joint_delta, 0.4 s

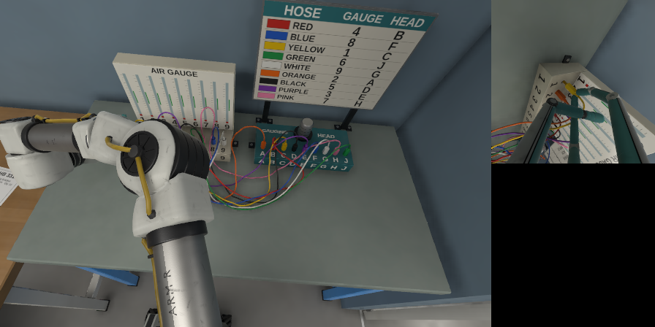R joints 112 -13 -114 73 -125 86 -77, 707 151 84, 81 -27 -51, 52 -3 85, 39, tips 0 53 154, 7 10 200, -8 8 201. Torso joints 263. Base. Camera 236 -191 692, 54 -1 -84, 7 -100 6

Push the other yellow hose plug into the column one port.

R498500499497501497498486t500500500i490494496m512495496 B500500500
